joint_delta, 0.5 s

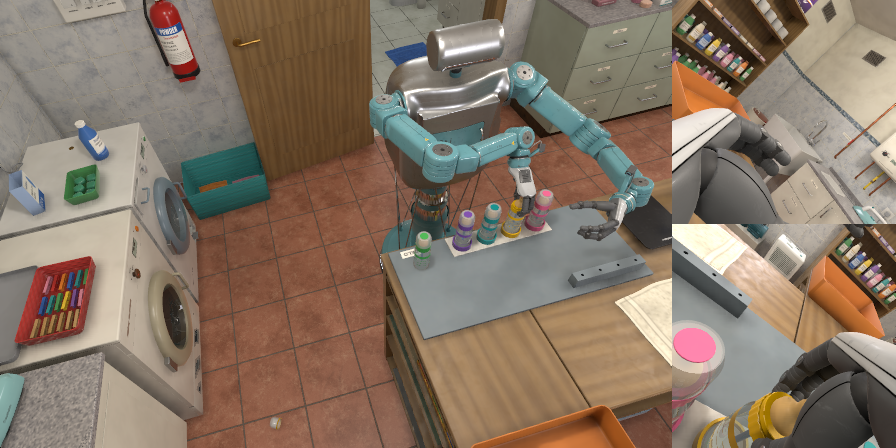R joints 99 -7 -95 97 58 -101 114, 422 95 1008, 0 0 -100, 98 -19 0, 39, tips 15 20 124, 22 73 125, 4 74 125. L joints 66 35 -47 63 141 -54 10, 610 126 1143, -29 -96 0, -96 29 0, 66, tips 15 -7 124, 21 -87 125, 4 -87 125. Torso joints 321. Base. Camera 1177 -623 2063, -64 10 -76, 26 96 -9

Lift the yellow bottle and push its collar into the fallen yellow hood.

R530567563529513508467485t502520495i499486497m500492498 L500500500501500500500501t500499500i500500500m500500499 B500500500
